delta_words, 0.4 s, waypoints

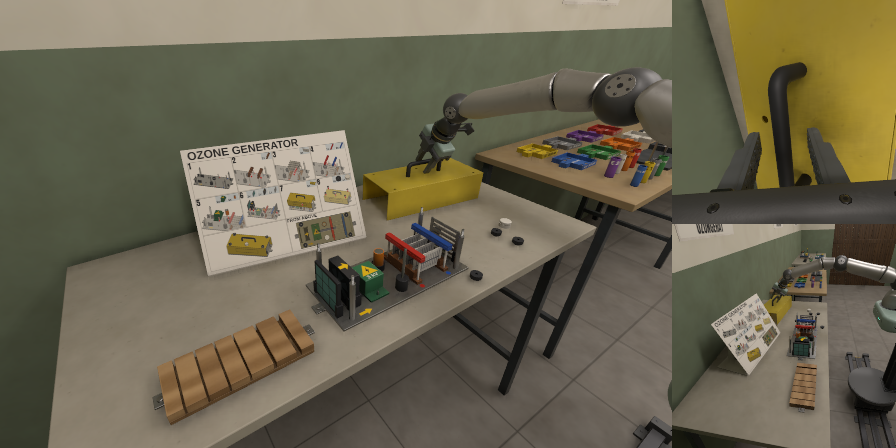R 277 386 1038, -21 86 46, 35 51 -79, 43. Base. Camera 511, -1 51 86, 100 1 0

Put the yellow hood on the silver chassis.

R right 0 tipaway 0 close 43 B500500500
